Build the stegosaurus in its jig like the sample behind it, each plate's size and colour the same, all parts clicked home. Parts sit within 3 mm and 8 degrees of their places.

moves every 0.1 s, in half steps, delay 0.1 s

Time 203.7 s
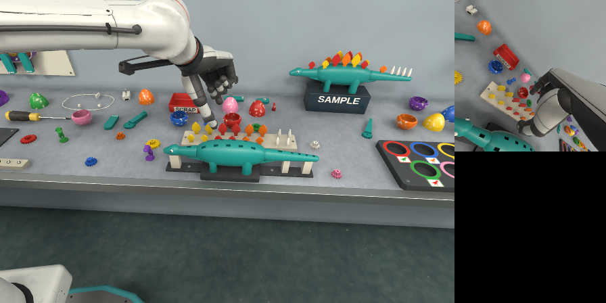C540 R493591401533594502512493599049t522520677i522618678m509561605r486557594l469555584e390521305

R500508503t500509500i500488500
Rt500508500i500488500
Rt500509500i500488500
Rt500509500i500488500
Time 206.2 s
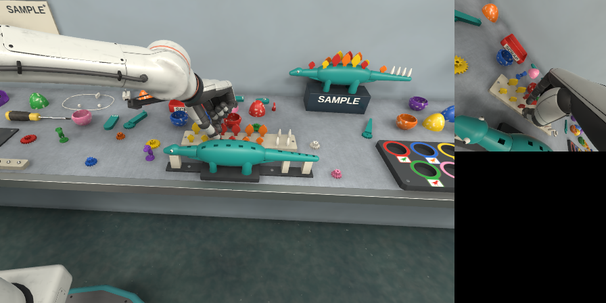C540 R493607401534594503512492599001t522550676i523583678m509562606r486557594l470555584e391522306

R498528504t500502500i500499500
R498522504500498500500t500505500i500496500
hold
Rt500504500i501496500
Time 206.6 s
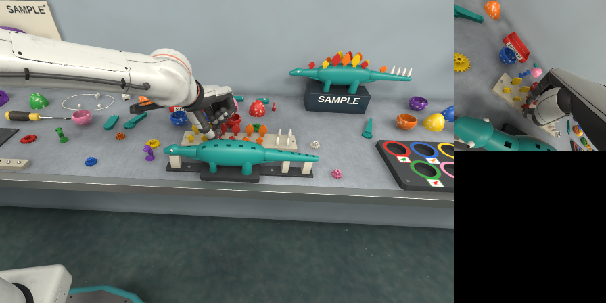C540 R493611401534594503512492599000t522553676i523581678m509562606r486557594l470555584e392522307

Rt500504500i501496500
Rt500499500i500499500
Rt501516494i502484494m500500497r500500498l500501499
Rt504533485i506468484m500499495r500500496l500501497
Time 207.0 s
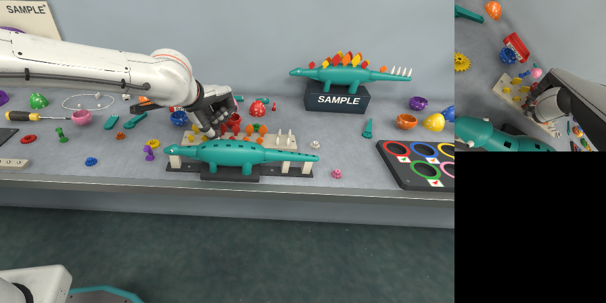C540 R493611401534594503512492599000t522554677i523578678m509562606r486557594l470555584e392522307

R500496500t506546476i509457475r500500496l501501496
R500482500t506544477m500500495r500500496l501501496
R498462497m500500495r500500496l501501497
R486434485m500500496r500501496l500501497
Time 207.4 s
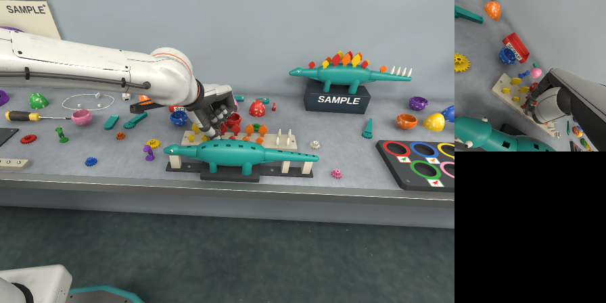C540 R493609401534594503512492599000t522558675i523576677m509562599r486557588l470557579e391522306

R472416474500502500500m500500496r500501496l500501497
R454414455m500500496r500501496l500501497
R441430437
R438454421m500500496r499501496l500501497
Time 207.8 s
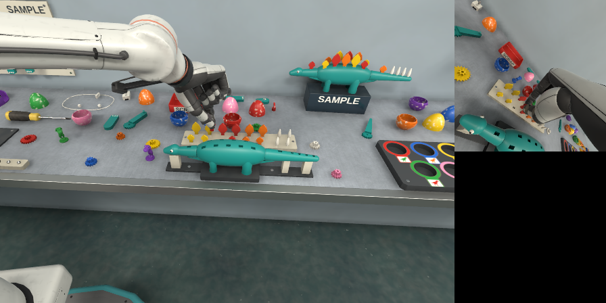C540 R486592394535594504512492599000t522558675i524576677m509562594r486558583l470558576e379520297

R443478415
R463510433m500501497r499502498l500501498
R480532462
R492530483m500502498r500502499
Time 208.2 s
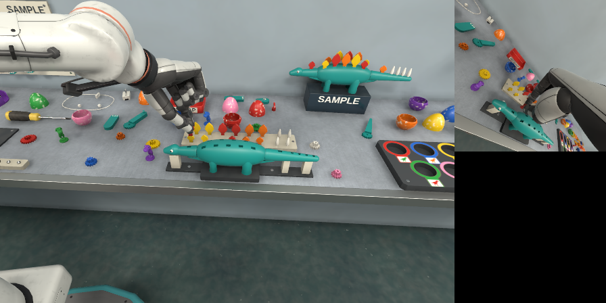C540 R476589379535593504512491599000t522558675i524576677m509563590r486559580l469559573e366521289

hold
hold
hold
R498500501500502500500
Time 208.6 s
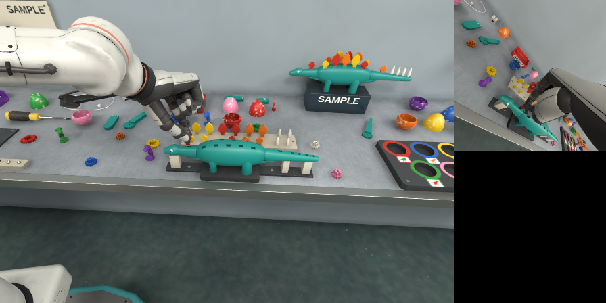C540 R476592377534594503512492599000t522558675i524576677m509565589r486561580l469560573e366521289

R501500502501504502500
R504500499504504502500
R504504499504502502500
R500508500
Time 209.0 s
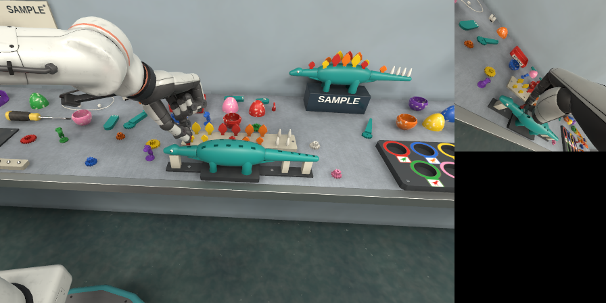C540 R476592378533594504515490598000t522558675i524576677m509565589r486561580l469560573e366521289

R498510501
R497510500
R499510498
R500510500
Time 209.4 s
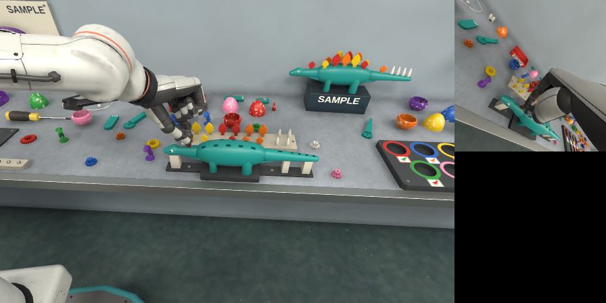C540 R476595378533594505515490598000t522558675i524576677m509565589r486561580l469560573e366521289

R500512500
R500512500
R499514498
R499516498
